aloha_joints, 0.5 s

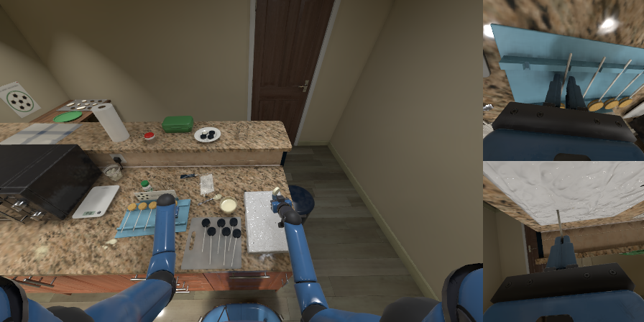R joints 1 -1 94 11 -36 -15, 619 -198 1011, 85 10 -52, -14 99 -3, 3. L joints 14 14 81 -13 -82 -10, 543 382 941, 15 27 -95, -8 96 26, 15. Torso joints 845. Base. Camera 113 -2 1775, 72 -1 -69, -2 -100 0
[0.245, 0.240, 1.411, -0.225, -1.435, -0.179, 0.16, 0.014, -0.017, 1.647, 0.197, -0.620, -0.262, 0.04, 0.845, 0.000, 0.000, 0.000]

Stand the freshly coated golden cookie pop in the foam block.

[0.243, 0.240, 1.412, -0.225, -1.437, -0.178, 0.06, 0.015, -0.018, 1.649, 0.198, -0.621, -0.264, 0.18, 0.845, 0.000, 0.000, 0.000]
